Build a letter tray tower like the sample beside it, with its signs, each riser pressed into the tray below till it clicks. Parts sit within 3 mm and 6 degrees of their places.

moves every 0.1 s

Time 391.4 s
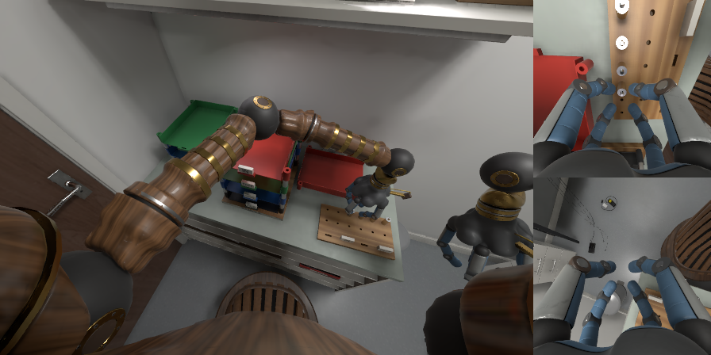C554 R639632271520585452438549561038t500471679i529500679m500529679r471500679e668534218 L594668333499600499549500413040t500530679i530500679m500470679r470500679e495570346 E505554

hold
R498499499 L498498499
R497499500
hold
hold
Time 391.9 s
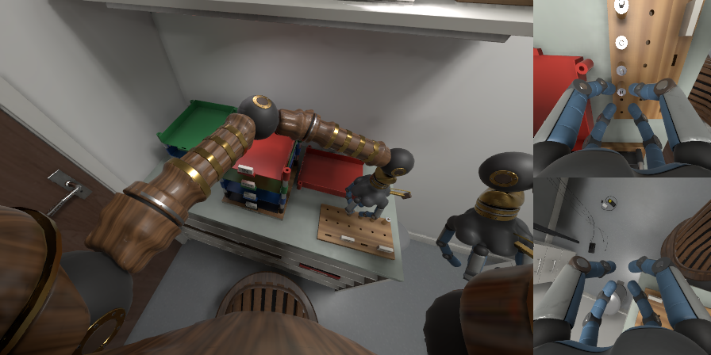C554 R639632271520585452438549561038t500471679i529500679m500529679r471500679e668534218 L594668333499600499550500413040t500530679i530500679m500470679r470500679e494569346 E505554

hold
L498504499
L497510500501500499500
L497516501
L498520500
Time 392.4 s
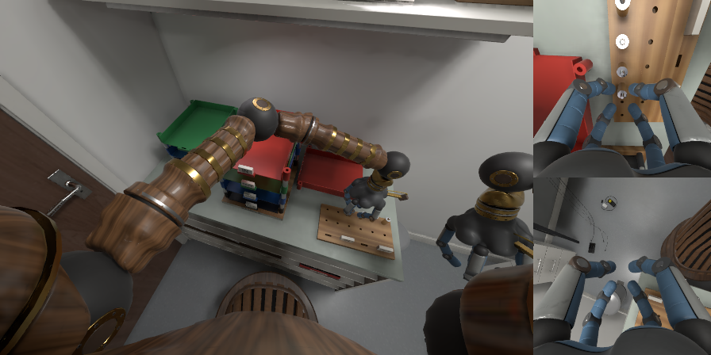C554 R639632271520585452438549561038t500471679i529500679m500529679r471500679e668534218 L594672334500600500550500413040t500530679i530500679m500470679r470500679e494572346 E505554

L499520499
L499515499
L498508499
hold
hold
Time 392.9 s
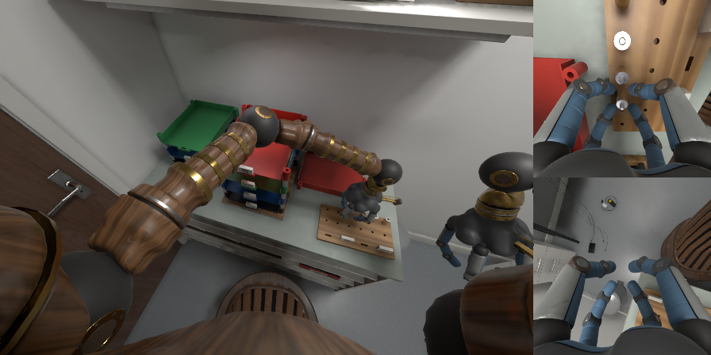C554 R639632271520585452438549561038t500471679i529500679m500529679r471500679e668534218 L594680334500600500549500413040t500530679i530500679m500470679r470500679e495576345 E505554

hold
Lt500498500i498500500m500503500r502500500
Lt500492500i492500500m500508500r508500500
Lt500489500i489500500m500512500r512500500
Lt500488500i488500500m500512500r512500500
